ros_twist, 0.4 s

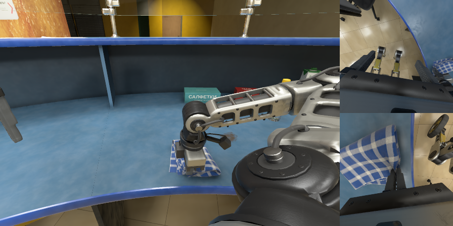R 246 -392 27, 9 -11 -99, -65 74 -14, 4. L 402 -32 272, 0 0 -100, 0 -100 0, 110. Camera 93 -74 408, 52 -72 -46, -81 -58 0

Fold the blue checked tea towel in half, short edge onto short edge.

right_twist: {linear: {x: 0.004, y: -0.003, z: 0.000}, angular: {x: 0.00, y: 0.00, z: 0.00}}
right_gripper: {position: 0.000}
left_twist: {linear: {x: 0.000, y: 0.000, z: 0.000}, angular: {x: 0.00, y: 0.00, z: 0.00}}
left_gripper: {position: 0.110}
